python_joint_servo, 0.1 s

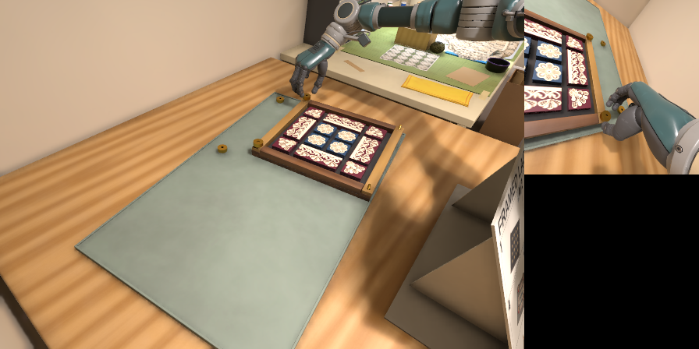R joints 56 64 -63 47 122 -63 -77, 567 -498 65, 4 4 -100, 72 69 5, 32, tips 15 23 124, 24 70 125, 6 70 125, -10 40 66, -21 39 60. Torso joints 662. Base. Camera 407 396 522, 23 -71 -66, -94 -34 3
arm.servo_j([0.986, 1.114, -1.101, 0.824, 2.125, -1.103, -1.343])
arm.gripper.move(0.032)
arm.move_thumb(0.015, 0.023, 0.124)
arm.move_index(0.024, 0.070, 0.125)
arm.move_middle(0.006, 0.070, 0.125)
arm.move_ring(-0.010, 0.040, 0.066)
arm.move_little(-0.021, 0.039, 0.060)
torso.move(0.662)
base.move(0.000, 0.000, 0.000)

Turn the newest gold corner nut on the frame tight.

arm.servo_j([0.991, 1.108, -1.099, 0.808, 2.125, -1.125, -1.370])
arm.move_thumb(0.014, 0.024, 0.124)
arm.move_index(0.023, 0.070, 0.125)
arm.move_middle(0.006, 0.069, 0.125)
arm.move_little(-0.022, 0.039, 0.060)
